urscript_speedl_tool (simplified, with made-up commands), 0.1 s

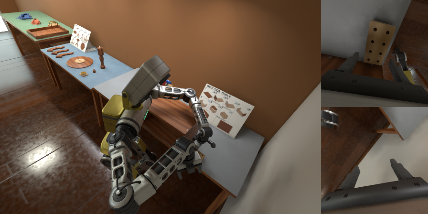R 211 742 378, 29 96 -6, 93 -27 23, 85. L 329 965 672, -12 99 10, -65 0 -76, 82. Base. Camera 1780, 6 66 75, 100 -9 0

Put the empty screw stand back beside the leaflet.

right: speedl(in_tool([0.000, 0.000, 0.000, 0.00, 0.00, 0.00]), a=5)
right: rq_move(58)
left: speedl(in_tool([0.022, -0.001, 0.136, 0.00, 0.00, 0.00]), a=5)
left: rq_move(64)
set_base([0.000, 0.000, 0.00])
